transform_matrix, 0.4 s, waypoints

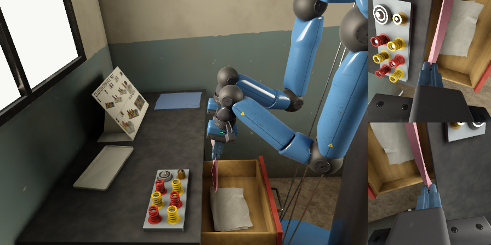R 431 -94 964, 25 0 -97, 97 0 25, 2. L 430 81 963, 24 0 -97, -97 0 -24, 2. Base. Camera 417 904 1545, 12 -87 -48, -99 -8 -9
right matrix: -0.001 0.969 0.247 0.431 1.000 0.002 -0.004 -0.094 -0.005 0.247 -0.969 0.964; gripper: 0.002
left matrix: -0.002 -0.970 0.245 0.430 -1.000 0.001 -0.005 0.081 0.005 -0.245 -0.970 0.963; gripper: 0.002
base: 0.000 0.000 0.000

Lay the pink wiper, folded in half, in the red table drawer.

right matrix: -0.001 0.969 0.247 0.432 1.000 0.002 -0.003 -0.095 -0.004 0.247 -0.969 0.964; gripper: 0.000
left matrix: -0.002 -0.969 0.245 0.431 -1.000 0.001 -0.003 0.081 0.002 -0.245 -0.969 0.963; gripper: 0.000
base: -0.003 0.012 0.000
